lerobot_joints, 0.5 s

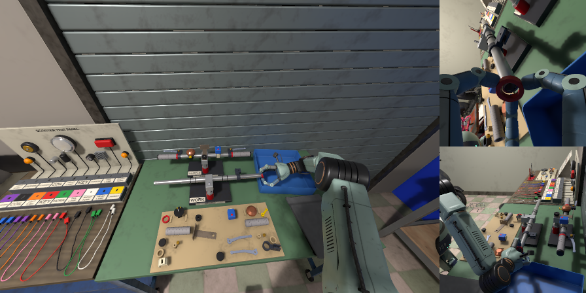R joints 24 65 62 61 95 39, 558 -25 109, -2 94 -33, 3 -33 -94, 28, tips 0 -27 133, 18 9 131, -17 8 131. Torso joints 279. Base. Camera 57 208 739, 77 -2 -64, -3 -100 0
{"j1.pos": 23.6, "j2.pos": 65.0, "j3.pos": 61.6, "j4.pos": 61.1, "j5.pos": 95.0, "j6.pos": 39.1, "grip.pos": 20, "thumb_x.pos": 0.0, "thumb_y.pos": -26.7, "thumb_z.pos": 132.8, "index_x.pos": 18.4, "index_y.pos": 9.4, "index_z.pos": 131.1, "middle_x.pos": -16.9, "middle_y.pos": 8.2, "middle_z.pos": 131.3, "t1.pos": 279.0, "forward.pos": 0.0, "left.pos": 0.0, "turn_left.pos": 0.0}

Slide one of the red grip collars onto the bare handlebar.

{"j1.pos": 24.2, "j2.pos": 74.9, "j3.pos": 52.6, "j4.pos": 71.0, "j5.pos": 107.2, "j6.pos": 41.1, "grip.pos": 9, "thumb_x.pos": 0.0, "thumb_y.pos": -11.2, "thumb_z.pos": 123.3, "index_x.pos": 5.3, "index_y.pos": -0.3, "index_z.pos": 122.5, "middle_x.pos": -4.0, "middle_y.pos": 0.8, "middle_z.pos": 122.9, "t1.pos": 278.9, "forward.pos": 0.0, "left.pos": 0.0, "turn_left.pos": 0.0}
